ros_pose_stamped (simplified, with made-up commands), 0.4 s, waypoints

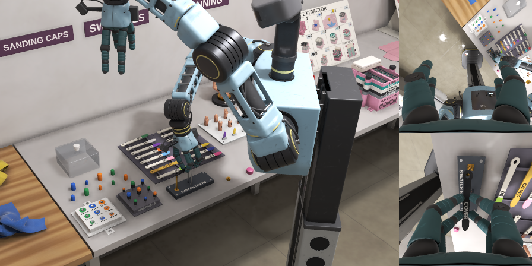R 305 -162 89, -20 1 -98, 66 -73 -14, 7, tips 19 -9 131, 19 14 131, -19 12 131, -19 -11 130. L 454 141 624, 0 0 -100, 0 -100 0, 112, tips 19 66 131, 19 -66 131, -19 -66 131, -19 66 131. Base. Camera 187 1280 1168, 5 -84 -55, -100 -8 3
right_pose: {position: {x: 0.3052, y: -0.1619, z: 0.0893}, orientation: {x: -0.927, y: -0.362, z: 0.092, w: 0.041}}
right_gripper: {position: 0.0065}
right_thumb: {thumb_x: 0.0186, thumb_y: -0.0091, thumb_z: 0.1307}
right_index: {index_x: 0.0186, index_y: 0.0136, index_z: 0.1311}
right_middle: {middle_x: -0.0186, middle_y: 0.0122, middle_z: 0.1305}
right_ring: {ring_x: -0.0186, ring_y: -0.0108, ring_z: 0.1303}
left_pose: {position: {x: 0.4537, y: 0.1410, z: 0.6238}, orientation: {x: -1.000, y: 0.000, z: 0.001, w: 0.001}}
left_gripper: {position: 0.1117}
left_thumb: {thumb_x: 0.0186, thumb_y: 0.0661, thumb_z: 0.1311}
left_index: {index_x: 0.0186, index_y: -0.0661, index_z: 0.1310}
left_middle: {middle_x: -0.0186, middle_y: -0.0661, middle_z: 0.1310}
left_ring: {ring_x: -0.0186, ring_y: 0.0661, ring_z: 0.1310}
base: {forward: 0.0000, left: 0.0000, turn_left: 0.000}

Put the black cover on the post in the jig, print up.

right_pose: {position: {x: 0.3045, y: -0.1618, z: 0.0854}, orientation: {x: -0.926, y: -0.362, z: 0.093, w: 0.041}}
right_gripper: {position: 0.0000}
right_thumb: {thumb_x: 0.0186, thumb_y: -0.0001, thumb_z: 0.1267}
right_index: {index_x: 0.0186, index_y: -0.0044, index_z: 0.1231}
right_middle: {middle_x: -0.0186, middle_y: -0.0030, middle_z: 0.1240}
right_ring: {ring_x: -0.0186, ring_y: 0.0034, ring_z: 0.1239}
left_pose: {position: {x: 0.4536, y: 0.1408, z: 0.6238}, orientation: {x: -1.000, y: 0.000, z: 0.000, w: 0.000}}
base: {forward: -0.0001, left: 0.0000, turn_left: 0.000}
